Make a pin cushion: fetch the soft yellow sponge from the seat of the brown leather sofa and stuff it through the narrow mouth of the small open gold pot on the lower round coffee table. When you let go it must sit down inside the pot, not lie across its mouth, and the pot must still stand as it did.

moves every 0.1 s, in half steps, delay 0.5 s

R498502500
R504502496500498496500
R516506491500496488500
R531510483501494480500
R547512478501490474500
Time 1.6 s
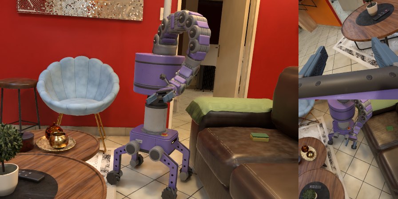C511 R511566568446524420424527559094e564496612

R559514476501488468500
R565518476503488464500
R567518476505488464500
R571518480505488464500
R577518483505488462500
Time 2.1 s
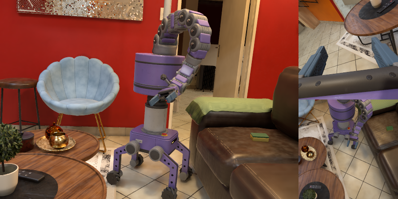C511 R520567564455532417426539555094e566492613

R579518483507490462500
R581518487509490464500
R586518491511490464500
R590520497511492462500
R592522501513492462500
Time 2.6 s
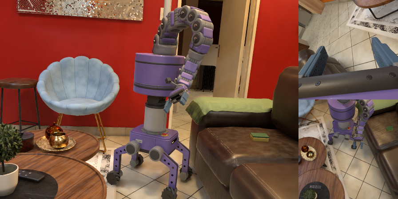C511 R538571559475546415436558550094e569486614

R594524503513492464500
R598524509515494465500
R599526518517494465500
R601526524519494465500
R601526530521496467500
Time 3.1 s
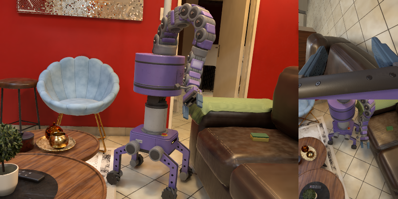C511 R561576558498558419454572553094e572481614

R605526534521496467500
R605528540521496467500
R600530546523496469500
R598530553525498471500
R594528557525498473500
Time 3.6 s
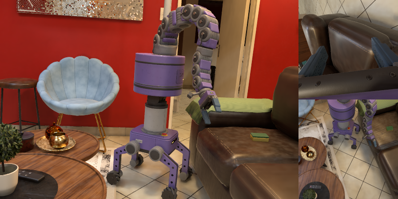C511 R592583564523568431478573564094e578481615

R590528561525498475500
R588528567525498475500
R583530573527500477500
R579532579529500479500
R573532581529500481500
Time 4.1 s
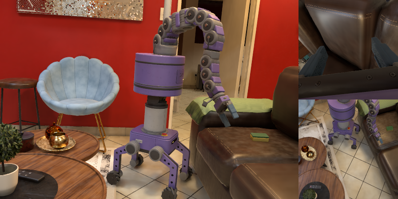C511 R618591578542573446495561579094e587485618

R569532584529500481500
R565534588531500483500
R559534592531500485500
R553534592530500487500
R547532590530500489500
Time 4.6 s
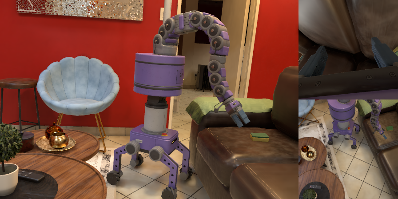C511 R638598597555575462504542590094e597491625

R539528581526500491500
R532524569522500493500
R522520555518500495500
R515514541514498496500
R507508524508498498500
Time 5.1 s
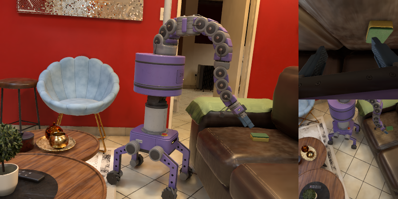C511 R654607621564575482509515598094e605500634

hold
hold
hold
hold
hold
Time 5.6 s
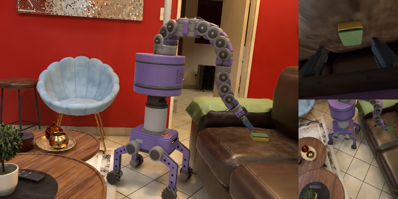C511 R659612634566574494509500600094e608505638

R498502498
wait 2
R500502498500500498500
R510512498502502494500
R524526501502504490500
R532538501502504490500
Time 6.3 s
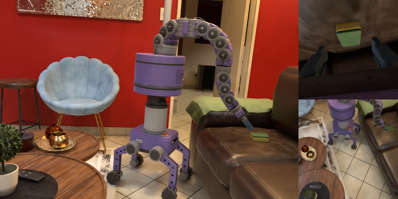C511 R659612634566574494509500600094e608505638

R534546503502502490500
R530542501502502492500
R524538501502502494500
R516528499
R508522500
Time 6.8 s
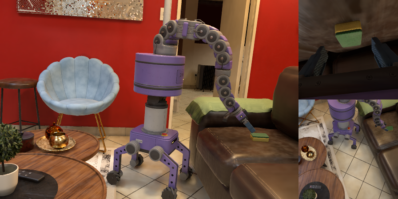C511 R664617634570571493511498599094e607513637

R504512500
hold
hold
R498500500
hold
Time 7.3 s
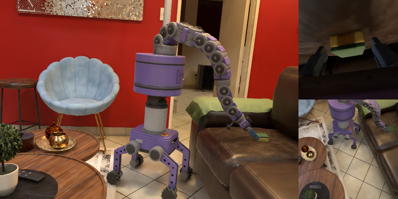C511 R670626634573568494512496599094e606525637

hold
R500500502
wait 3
R498500500500500500460
R498500500500500500460
R498500500500500500460
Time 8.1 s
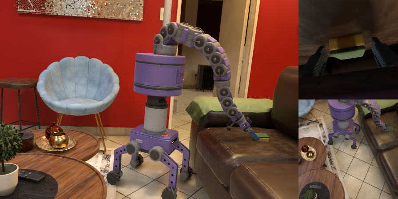C511 R671627635573568493512496599094e606526638

R498500498500500500460
R498500498500500500460
R498500500500500500460
R500500500500500500490
R500502500500500500490
R500502500500500498490
R498500500500500498490
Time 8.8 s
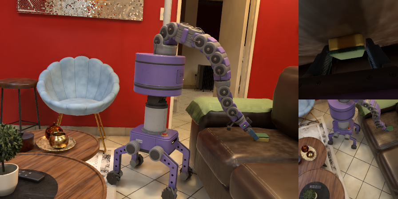C511 R670627634573568493512497599063e606525638

R498502500500500500490
R500502500500500500490
R500502500500500500490
R500502498500500500490
R500502500500500500490
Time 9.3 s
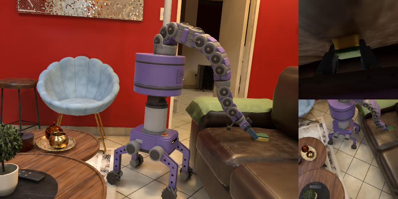C511 R670627635573568493512497599042e606526638

hold
R498494500
R498480498
R494462494500500502500
R485446485502502504500
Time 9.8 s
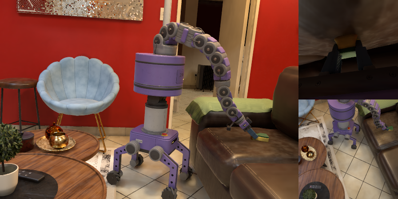C511 R670627634573568493513497599029e606525638

R477440477502504508500
R473438471502506508500
R473450471502508508500
R473468473502506508500
R483480479500504506500
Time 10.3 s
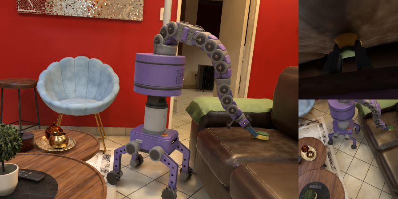C511 R669621634572569493513497599029e607516637

R490492490
hold
hold
hold
R485498483496500500500
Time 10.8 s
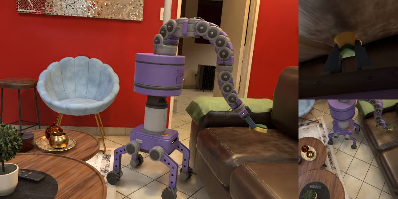C511 R662608627567574490519497598029e608501636

R469494467492498502500
R450488448486498504500
R436486434482496505500
R429484425480496505500
R423484423478496505500
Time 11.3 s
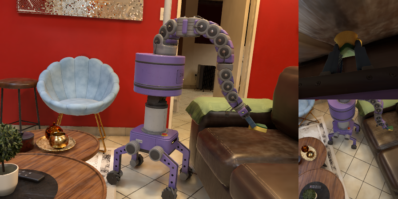C511 R662607626566574489519498598028e607500635

R419484427478496507500
R416486429480496509500
R414486429480496511500
R412488433478496511500
R408488437478496511500
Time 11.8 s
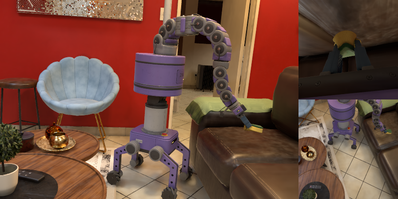C511 R646604610564574480516513598028e596496624

R406488439480496511500
R404488441482496513500
R404488445481498515500
R402488448481498515500
R400490450481496515500e454494488
